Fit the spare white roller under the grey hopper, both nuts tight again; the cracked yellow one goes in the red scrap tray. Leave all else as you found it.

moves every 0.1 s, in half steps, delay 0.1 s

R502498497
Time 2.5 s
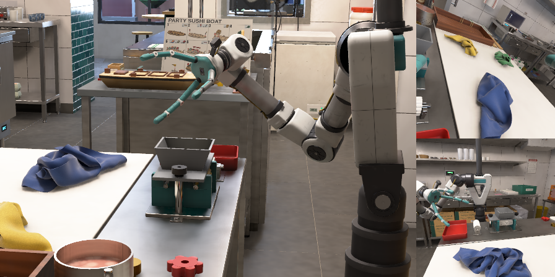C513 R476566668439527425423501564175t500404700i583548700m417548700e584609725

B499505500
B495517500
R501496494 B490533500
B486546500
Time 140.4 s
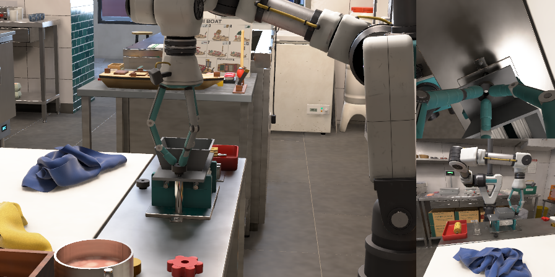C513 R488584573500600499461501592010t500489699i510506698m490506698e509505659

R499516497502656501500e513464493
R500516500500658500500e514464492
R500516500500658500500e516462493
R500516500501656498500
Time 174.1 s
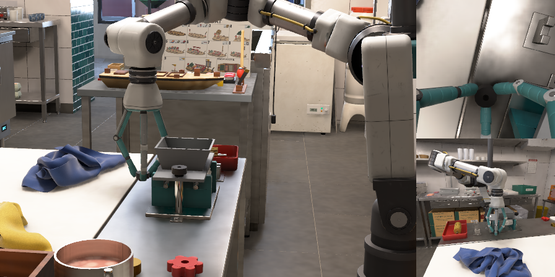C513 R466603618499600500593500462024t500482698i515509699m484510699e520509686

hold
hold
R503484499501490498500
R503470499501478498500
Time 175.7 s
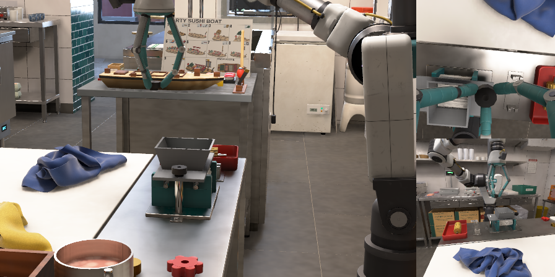C513 R474552617500600500543500590024t500482698i515509699m484510699e527495686

R598530493500378500500e519534547
R581570494501376498500
R555600496501378498500
R534616496501386498500
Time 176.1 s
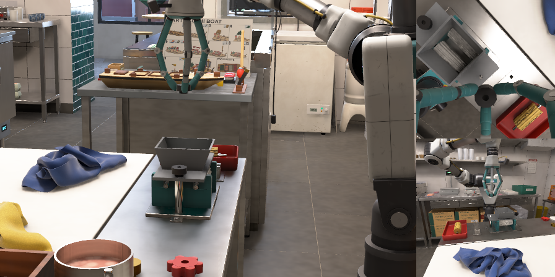C513 R489557617499600500474500597024t500482698i515510699m484510698e531498693

R519614495501400498500
R512604495501416498500e487566516
R505582496500442500500e493548512
R504560497500466500500
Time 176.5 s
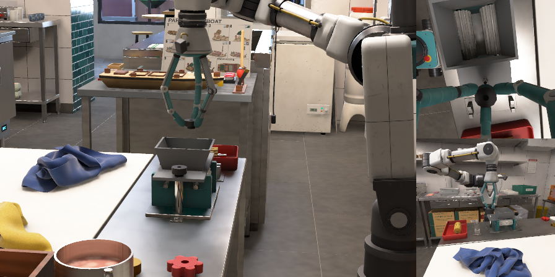C513 R492576617500600500426500567024t500482698i515510699m484510698e528511697

R504534497500484500500
R502516497500494500500
hold
hold
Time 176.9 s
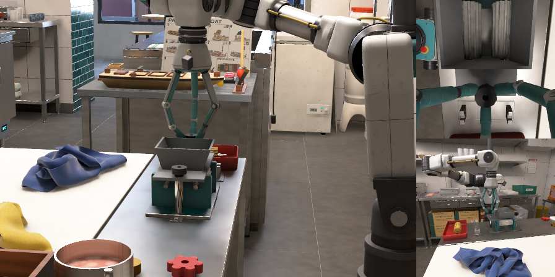C513 R493582617500600500419500559024t500482698i515510699m484510698e527515698

hold
R501504498
R500512500
R500516500
R501516498
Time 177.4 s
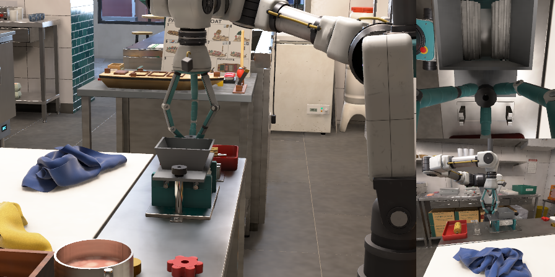C513 R492584617500600500419500559024t500482698i515510699m484510698e527515698

R502510497
hold
hold
hold
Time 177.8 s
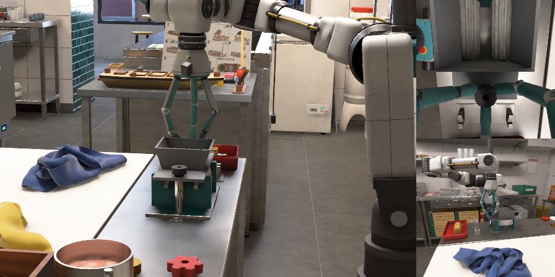C513 R492586617500600500419500559024t500482698i515510699m484510698e527516698

R501502498
R501506498t500509497i485491494m515492494
R501506498t500503499i495497498m505497498
Rt500499500i501500500m499500500
Rt500499500i501501500m499501500
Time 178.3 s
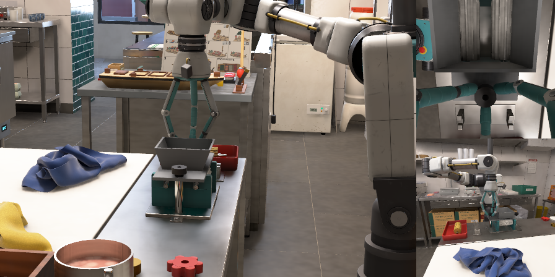C513 R492587617500600500419500559025t500481698i516510699m483510698e527517698

Rt500499500i501501500m499501500
Rt500498500i501501500m499501500
Ri501501500m499501500
R502488497
R502480497i502501500m499501500
